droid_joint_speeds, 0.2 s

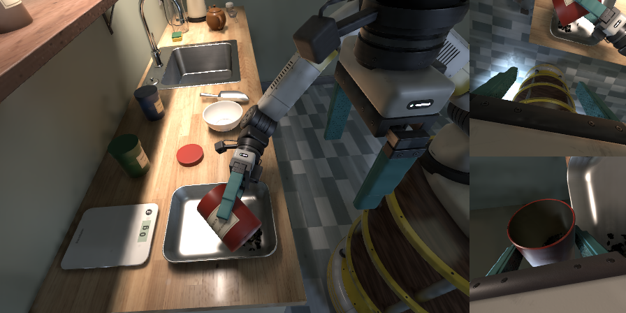R joints 13 45 13 95 84 54 -58, 735 43 1038, 37 90 -23, 4 -26 -96, 85. L joints -16 14 1 79 -9 90 17, 546 83 1242, 0 0 -100, 0 -100 0, 110. Camera 685 286 1487, 4 -68 -73, -100 3 -9

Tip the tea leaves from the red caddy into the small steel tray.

[0.06, 0.08, 0.04, 0.00, 0.08, 0.13, 0.66, 0.32, 0.00, 0.00, 0.00, 0.00, 0.00, 0.00, 0.00, 0.00]
